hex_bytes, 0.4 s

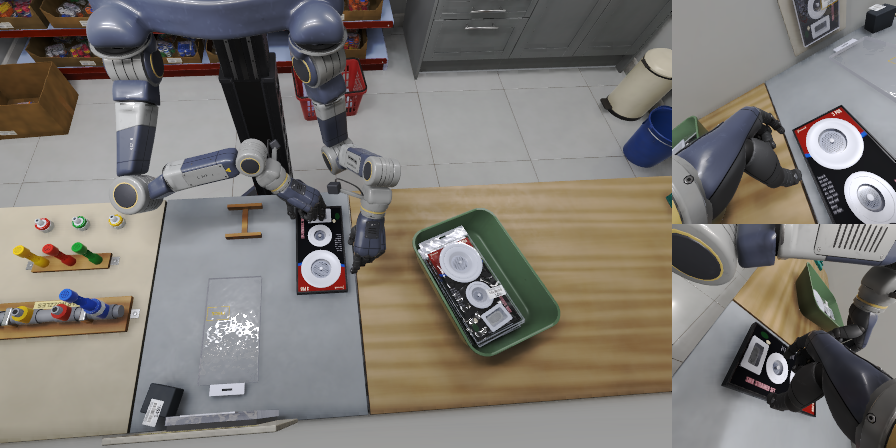R -62 881 471, 2 97 -23, 100 -4 -8, 41, tips 15 8 124, 15 85 125, 6 44 74, -10 40 66, -21 39 60. L 58 863 349, -22 97 -3, -5 2 100, 43, tips 15 -7 125, 16 -86 125, 6 -44 74, -9 -40 66, -21 -39 59. Base. Camera 951, 2 89 45, 100 -2 0

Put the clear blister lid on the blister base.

4A15648B57BD964BF3A6580081D8008007DA8008008008008008007EA800800800B6F59896F7DF8C07FCA978007E47FF80081E7FF8008008097F47FF7FE804800803800800800
